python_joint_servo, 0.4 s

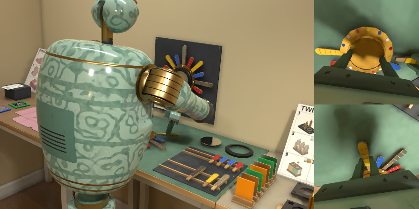R joints 69 2 -69 60 101 -104 -40, 515 30 32, -15 21 -97, -83 -56 0, 17. L joints 102 28 -125 104 102 -67 121, 442 142 28, 0 1 -100, 42 -91 -1, 80. Torso joints 302. Base. Camera -727 -812 667, 76 56 -31, 60 -80 5
right.servo_j([1.197, 0.040, -1.204, 1.047, 1.771, -1.808, -0.701])
right.gripper.move(0.017)
left.servo_j([1.782, 0.487, -2.187, 1.822, 1.785, -1.171, 2.107])
left.gripper.move(0.080)
torso.move(0.302)
base.move(0.000, 0.000, 0.000)

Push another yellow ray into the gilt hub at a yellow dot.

right.servo_j([1.193, 0.038, -1.201, 1.041, 1.757, -1.795, -0.711])
right.gripper.move(0.000)
left.servo_j([1.778, 0.487, -2.187, 1.817, 1.784, -1.169, 2.102])
left.gripper.move(0.088)
